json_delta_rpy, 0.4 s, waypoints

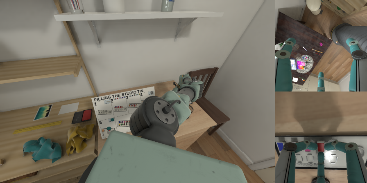R -133 -794 18, 8 -6 -100, -99 7 -8, 20, tips 0 -19 132, 16 9 132, -15 8 132. L 398 388 467, 0 0 -100, 0 -100 0, 142, tips 0 82 147, 71 -41 147, -71 -41 147. Base. Head -74 42. Camera 44 -83 683, 20 -71 -67, -96 -27 0

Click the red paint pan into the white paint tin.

{"right": {"position": {"x": 0.2, "y": 1.0, "z": 10.5}, "grip": 0.12, "thumb": {"thumb_x": 0.0, "thumb_y": 1.9, "thumb_z": -0.6}, "index": {"index_x": -1.2, "index_y": -1.9, "index_z": -1.4}, "middle": {"middle_x": 1.1, "middle_y": -0.3, "middle_z": -0.8}}, "left": {"position": {"x": 0.1, "y": 1.3, "z": -0.4}}, "base": {"forward": 0.1, "left": 0.1, "turn_left": 0.0}}
